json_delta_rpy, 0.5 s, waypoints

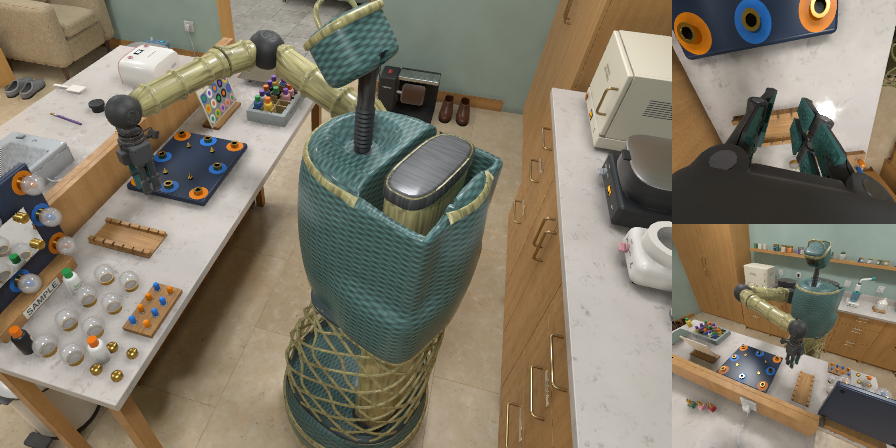R 603 268 143, -1 0 -100, -100 6 1, 30. Base. Camera -458 755 1015, 43 -57 -70, -78 -63 2

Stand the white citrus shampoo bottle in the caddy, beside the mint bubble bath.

{"arm": {"position": {"x": -26.4, "y": 116.3, "z": -0.1}, "rotation": {"roll": 0.3, "pitch": -0.3, "yaw": -4.8}}}
